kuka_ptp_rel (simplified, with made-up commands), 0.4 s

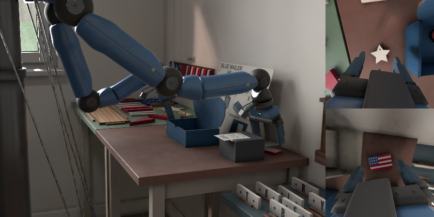R joints 3 46 50 7 -80 -22, 749 -223 54, 29 10 -95, 33 -95 0, 94. L joints 5 11 108 7 -102 -19, 544 233 55, 29 -9 -95, -28 -96 0, 76. Torso joints 612. Base. Camera -81 -1502 427, 32 93 -18, 95 -32 0

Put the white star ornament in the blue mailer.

R: PTP_REL {A1 -0.03, A2 0.04, A3 -0.08, A4 -0.02, A5 0.04, A6 0.02}
L: PTP_REL {A1 0.00, A2 -0.62, A3 -3.75, A4 0.26, A5 4.71, A6 0.66}
L: GRIP(79.6)
